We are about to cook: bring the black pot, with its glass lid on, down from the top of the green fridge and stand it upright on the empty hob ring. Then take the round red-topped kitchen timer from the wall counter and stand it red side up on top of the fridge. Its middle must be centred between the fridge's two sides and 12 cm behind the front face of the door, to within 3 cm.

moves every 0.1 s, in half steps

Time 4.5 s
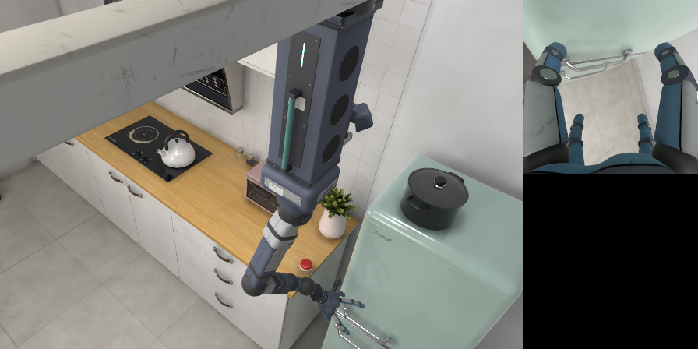C541 R608884478573568496495500400150t500414647i586500647m500586647r414500647e510808460

hold
B500503500
B499511500
B497522500
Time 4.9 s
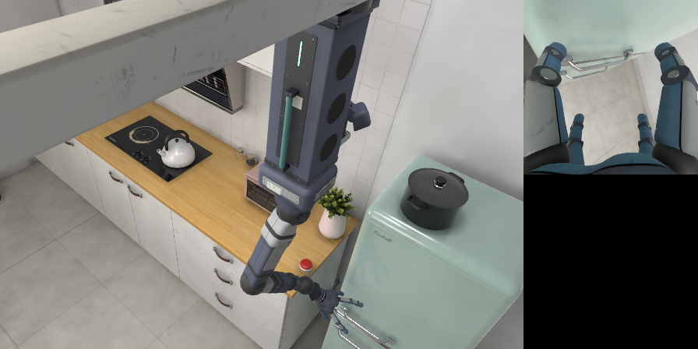C541 R605884480573568496495500400150t500414647i586500647m500586647r414500647e508808461

B496533500
B495542500
B494550500
B493557500
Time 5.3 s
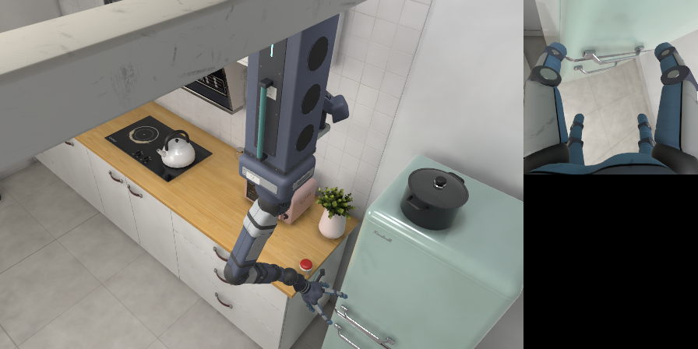C541 R589884490573568496495500400150t500414647i586500647m500586647r414500647e493808470

B493562499
B493564499
B493565500
B492565500
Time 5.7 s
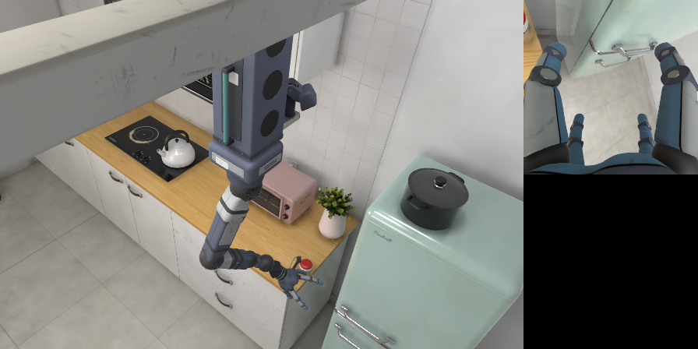C541 R568884504573568496495500400150t500414647i586500647m500586647r414500647e470808486

B492562500
B493558500
B494551500
B495544500
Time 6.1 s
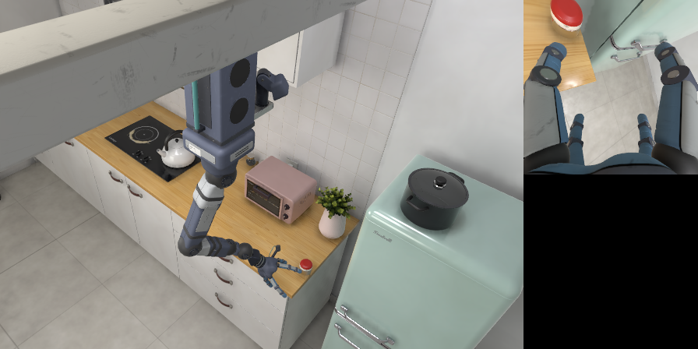C541 R546884518573568496495500400150t500414647i586500647m500586647r414500647e448808500

B496535500
B497525500
B499514500
hold
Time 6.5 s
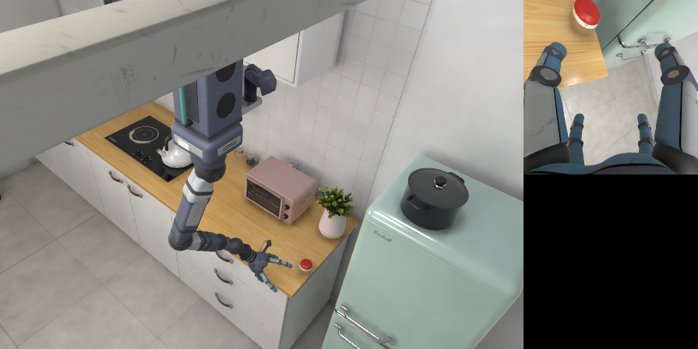C541 R536884525573568496495500400150t500414647i586500647m500586647r414500647e438808506

hold
hold
hold
hold
R517482512501498498500t500503500i498500500m500498500r502500500
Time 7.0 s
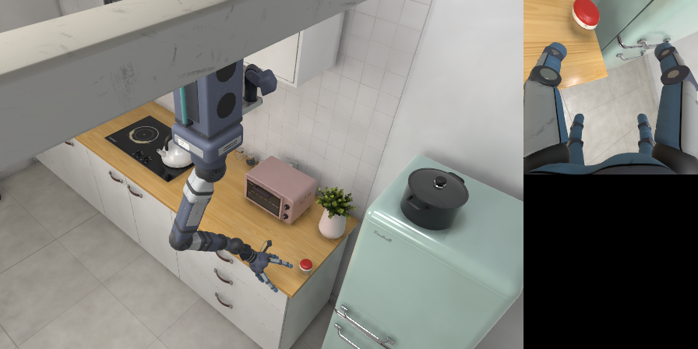C541 R536884524573568496495500400150t500414647i586500647m500586647r414500647e438808506

R535462526504494495500t500506500i494500500m500494500r506500500
R553444545505488491500t500509500i491500500m500491500r509500500
R563428557504484489500t500510500i490500500m500490500r510500500
R571414566502478488500t500509500i490500500m500490500r510500500
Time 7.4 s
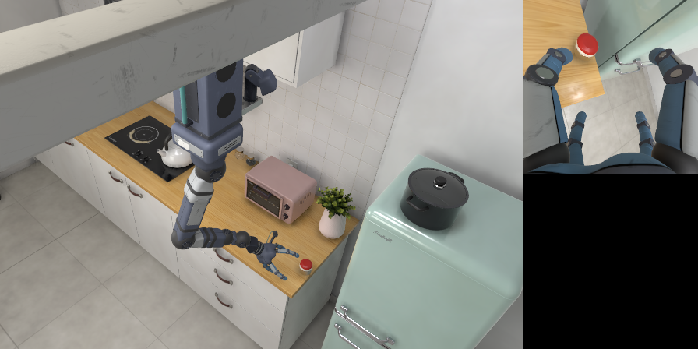C541 R545875532576565503501503400140t500422647i578500647m500578647r422500647e441809509

R570408569500474487500t500507500i490500500m500490500r511500500
R569402565499472485500t500505500i489500500m500489500r511500500
R567396560495472484500t500505500i489500500m500489500r511500500
R561392550489474482500t500506500i489500500m500489500r511500500
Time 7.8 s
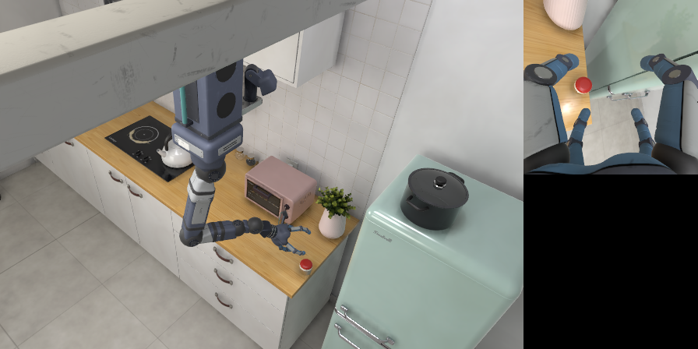C541 R562851549581556519523500403115t500432647i563500647m500563647r437500647e448812515

R558388540487476481500t500507500i489500500m500489500r511500500
R558384523485482480500t500508500i489500500m500489500r511500500
R556382508483488482500t500508500i489500500m500489500r511500500
R554380497482492484500t500509500i489500500m500489500r511500500
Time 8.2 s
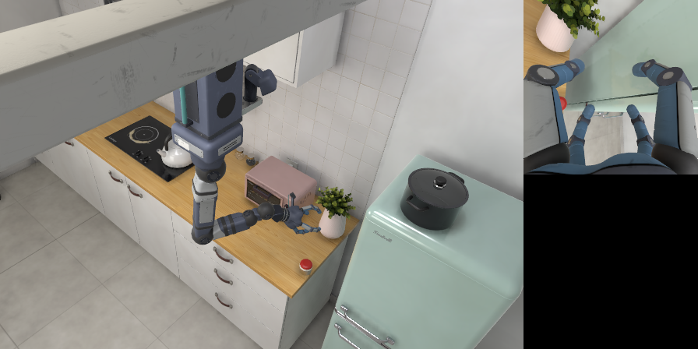C541 R573828555585547525535487407095t500440647i552500647m500552647r448500647e459814520

R550376489482494484500t500509500i488500500m500488500r512500500
R543372485482496484500t500509500i489500500m500489500r511500500
R535372482482498484500t500509499i494500499m500494499r506500499
R531372483482498485500t500510499i496500499m500496499r504500499
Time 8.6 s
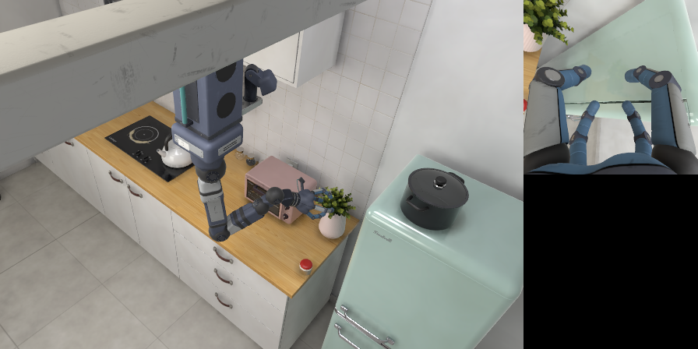C541 R583800552589539523536470412071t500452647i539500647m500539647r461500647e476814525

R530370485482496485500t500510500r502500500
R530368485479496487500t500503500i493500499m500493499r507500499
R530370487478496489500t500511497i480500494m500480494r520500494
R532372494480496491500t500502500i501500500m500501500r499500500
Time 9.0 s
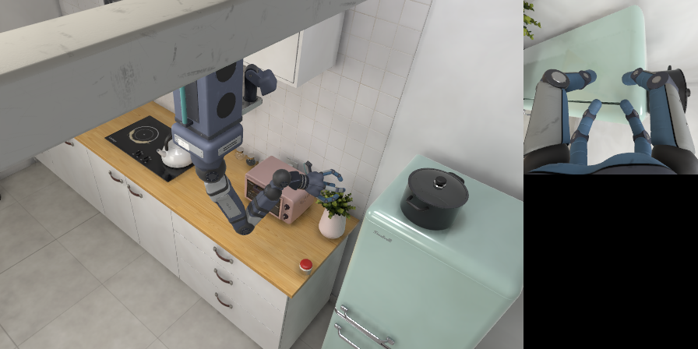C541 R591768549593532520534451420051t500463646i530500645m500530645r470500645e501807530

R534374499481496494500t500501501m500506502
R539380502482496496500
R540386507484494497500
R542392507486494498500
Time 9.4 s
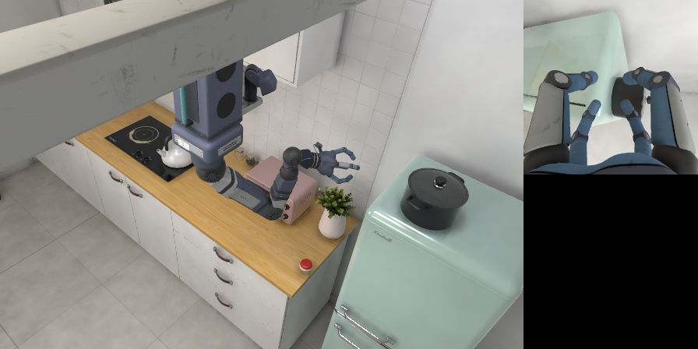C541 R599741549593531519535439429056t500463647i536500646m500535647r465500646e528788535

R542402507486496498500m500501500
R535422508491498497500
R525446506494498498500
R514472502496498499500
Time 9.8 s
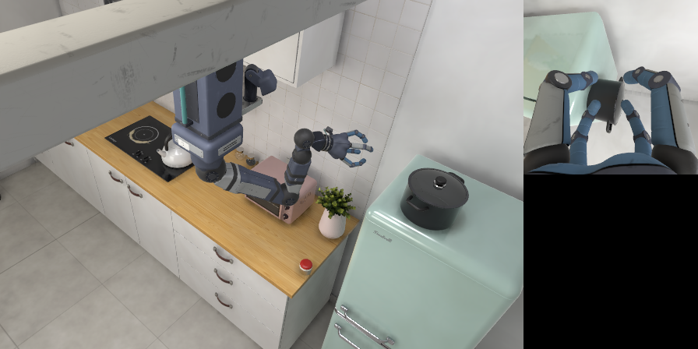C541 R606724551593531519536433434057t500463647i536500646m500536647r464500646e540771537

hold
hold
hold
R500500500
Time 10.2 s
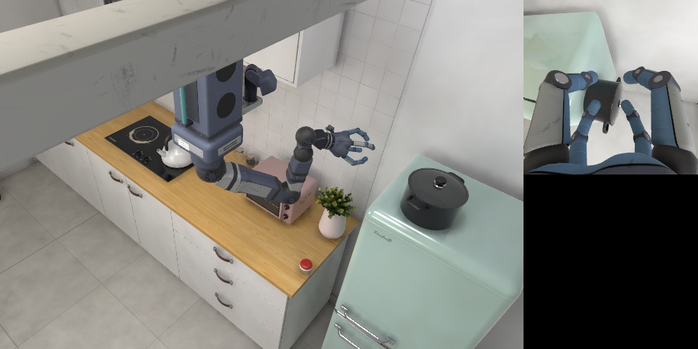C541 R607723551593531519536433435057t500463647i536500646m500536647r464500646e540770538

R501500496497500501500
R513502479486500504500
R525504458472500508500
R533504437463500511500
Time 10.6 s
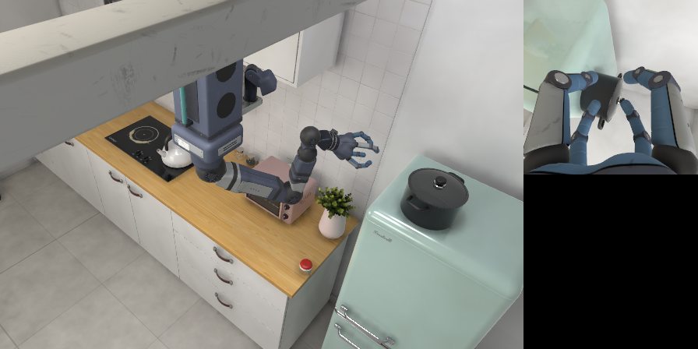C541 R611724545592537514538425446057t500463647i536500646m500536647r464500646e542768535

R540504423457498515500
R540506416458498518500
R536506415462498519500
R532506422468500519500
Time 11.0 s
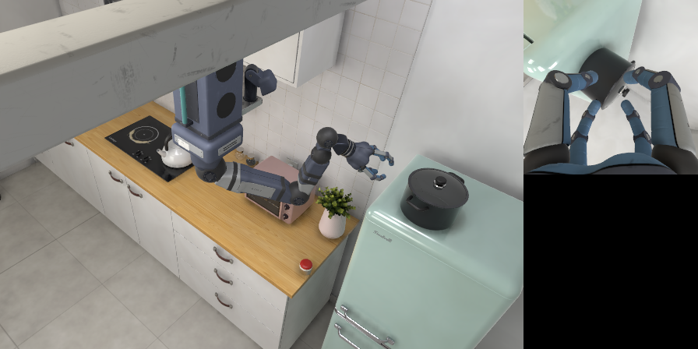C541 R618725528587549504548418468057t500463647i536500646m500536647r464500646e547759526

R526504428475500517500
R521506429478498516500
R521504429480498516500
R519504430484500518500
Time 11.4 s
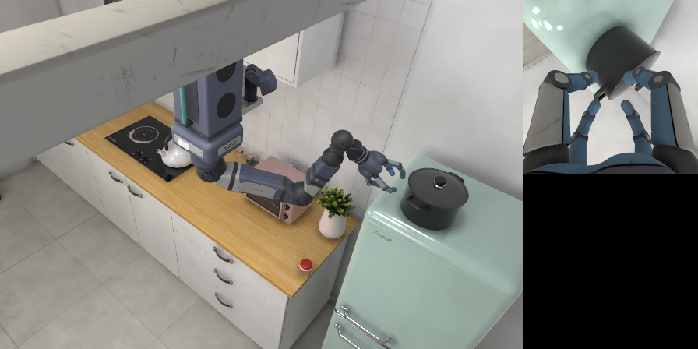C541 R625727510579561494560422484057t500463647i536500646m500536647r464500646e549751517

R516504432486502516500
R514504439489502513500
R509502453492500510500
R504502474496500507500
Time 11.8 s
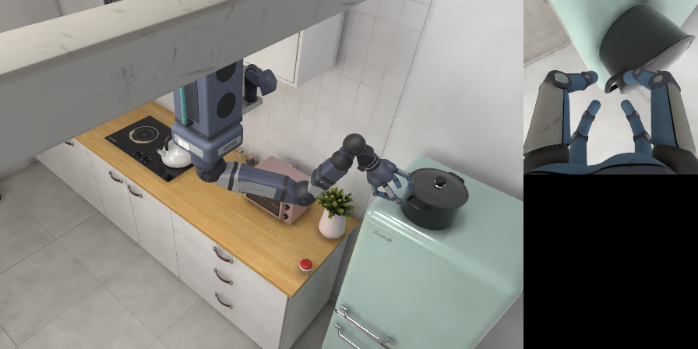C541 R627728499573568490567426490057t500463647i536500646m500536647r464500646e550744510

hold
R500500500
hold
hold
R510518495499500504500
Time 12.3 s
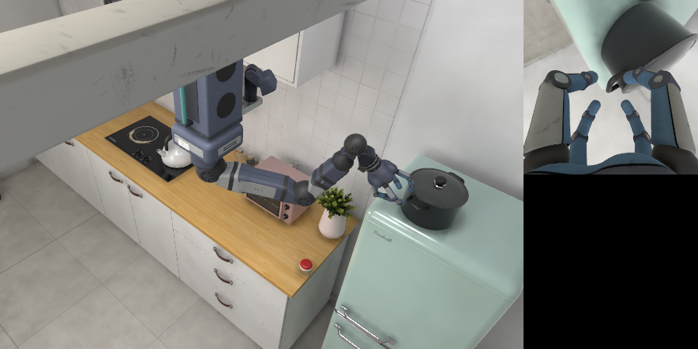C541 R627728498572569489568427490057t500463647i536500646m500536647r464500646e550744510

R522536490499498508500
R526540492501500509500
R525536496504504506500
R520534496505506504500
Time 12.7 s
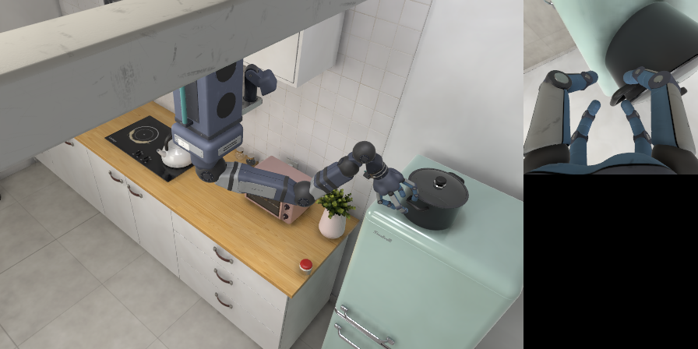C541 R633737497567573489572432488057t500463647i536500646m500536647r464500646e550744510

R516532495505504504500
R513530492
R512532489498500499500
R510532489494496500500
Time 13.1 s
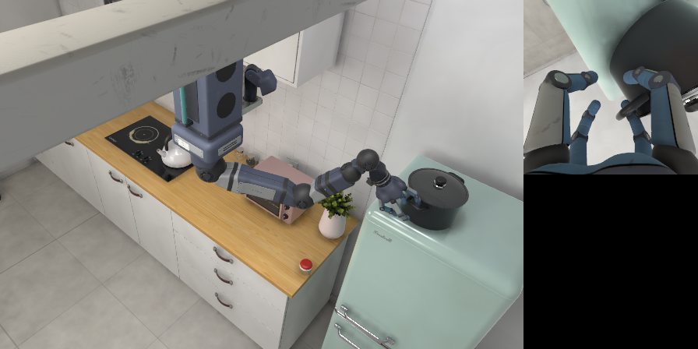C541 R636744495566574489573433487057t500463647i536500646m500536647r464500646e550746509

R508532490493492502500
R508534490491490503500
R505530491489490503500
R502518494492492499500
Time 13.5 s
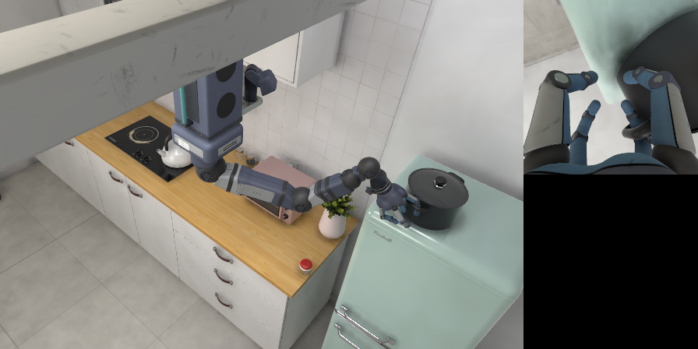C541 R637751493566574488575433497057t500463647i536500646m500536647r464500646e549750508

R501506498
R500500500500500500500
hold
hold
Rt500501500i500500501
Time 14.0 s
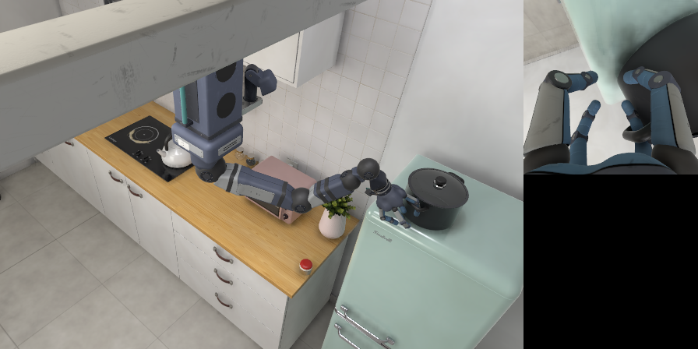C541 R637751493566574488574433498058t500463647i536500646m500537647r464500646e548751508

Rt500511501i498501503m500501502r503500502
Rt500530500i494502505m499494505r506501506
Rt500549493i489503507m499492508r511502508
Rt500552484i489503506m499482505r514503506
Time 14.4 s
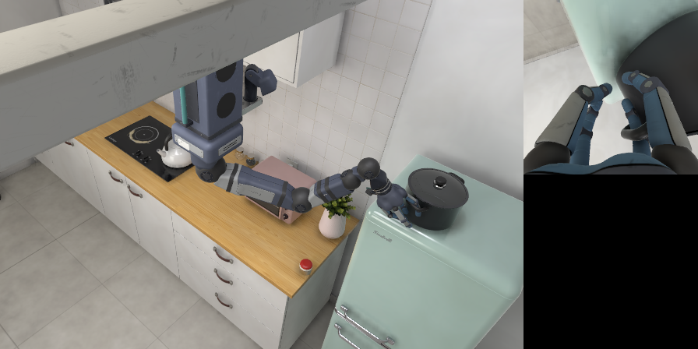C541 R638750493567574488574433498020t500502646i531502653m500538654r469501654e548751508

Rt500536483i488502503m499485503r511502503
Rm500488501
Rt500502498i498501500
Rt500498501i497500497m501488496r504500496
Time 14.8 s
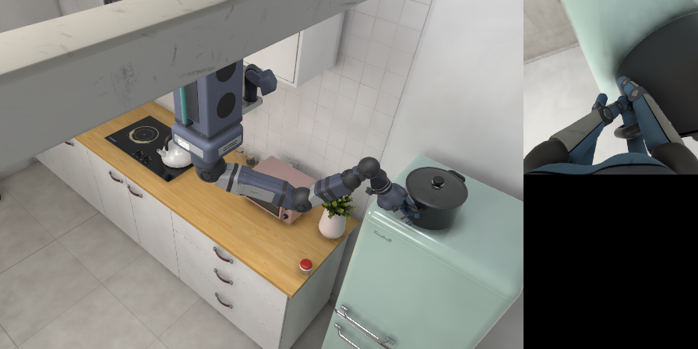C541 R637750493566574488574433498000t500523635i523504655m497531657r478503656e549750508

Rt500489507i495498485m502485484r506499485
Rt500484509i494497467m502489466r501498466
Rt500480510i503497459m501494457r497497460
Rt500485508i509498470m500498464r491498469
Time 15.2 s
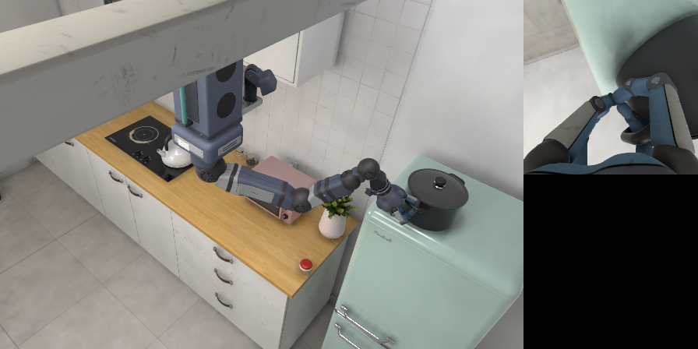C541 R637751493566574488575434498000t500513640i514501625m500525633r485501624e548751508

Rt500491504m500498476r492499485
Rt500494502m500504493
Rt500496501i503500498m500501497r497500498
R502500501501500498500
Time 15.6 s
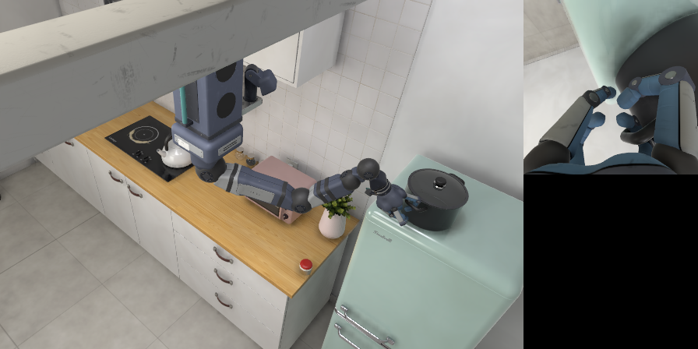C541 R637751493566574488574433498006t500501646i522500609m500523609r478500609e548751508

R509500503502504486500i501500499
R519498506504508474500
R518496504502506469500
R514488502496502467500
